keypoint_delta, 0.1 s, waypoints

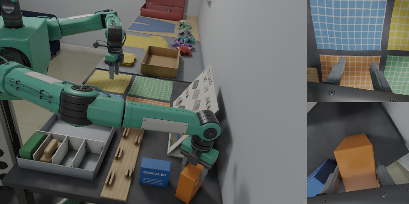R 205 630 562, 0 100 -1, 81 -1 -58, 58. L -141 547 1089, 0 100 1, 28 0 96, 49. Base. Camera 1523, 6 53 84, 99 -11 0

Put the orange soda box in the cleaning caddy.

R500500500505501496496501503 B500500500
